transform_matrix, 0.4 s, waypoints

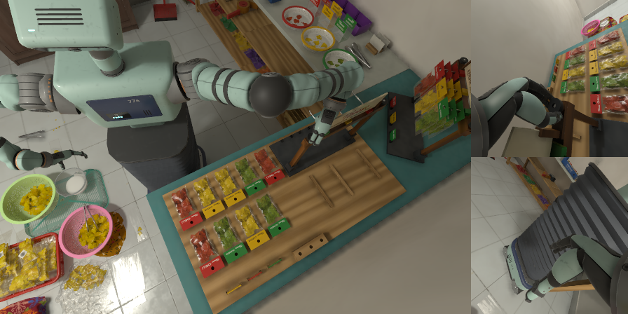R 63 -378 742, 1 0 -100, -50 87 -1, 81, tips 13 -10 103, 18 89 104, 3 90 105. L 256 582 1083, 0 0 -100, -89 45 0, 20, tips 14 -23 104, 18 -59 105, 4 -54 105. Base. Camera 580 240 1749, -39 10 -91, 16 99 4
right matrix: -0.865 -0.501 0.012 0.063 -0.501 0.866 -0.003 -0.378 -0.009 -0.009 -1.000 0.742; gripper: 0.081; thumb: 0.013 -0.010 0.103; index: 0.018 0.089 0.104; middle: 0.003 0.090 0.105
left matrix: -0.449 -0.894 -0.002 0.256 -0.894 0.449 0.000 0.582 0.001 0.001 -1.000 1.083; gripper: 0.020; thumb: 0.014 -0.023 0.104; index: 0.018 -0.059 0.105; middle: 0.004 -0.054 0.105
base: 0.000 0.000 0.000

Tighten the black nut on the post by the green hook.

right matrix: -0.865 -0.501 0.012 0.063 -0.501 0.865 -0.002 -0.378 -0.009 -0.008 -1.000 0.742
left matrix: -0.509 -0.861 -0.003 0.256 -0.861 0.509 -0.001 0.581 0.002 0.002 -1.000 1.083; gripper: 0.023; thumb: 0.014 -0.022 0.104; index: 0.018 -0.060 0.105; middle: 0.004 -0.056 0.105
